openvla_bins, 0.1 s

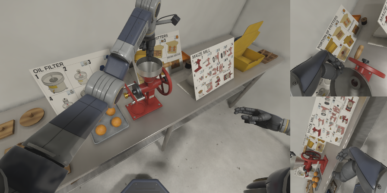R 447 82 578, -99 -5 15, 16 -30 94, 42, tips 15 18 124, 24 75 125, 6 76 125, -10 40 66, -21 39 59. L 22 -196 617, -1 79 61, 0 61 -79, 0, tips 16 -38 125, 27 -49 125, 5 -51 125, -10 -43 56, -22 -42 51. Base. Head 0 50. Camera 1477, 0 -64 -77

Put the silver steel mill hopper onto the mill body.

128 128 128 128 128 128 113 128 128 128 128 128 128 128 128 128 128 128 128 128 128 128 128 128 128 128 128 128 0 128 129 128 128 127 129 128 127 128 128 128 128 128 128 128 128 128 128 128 128
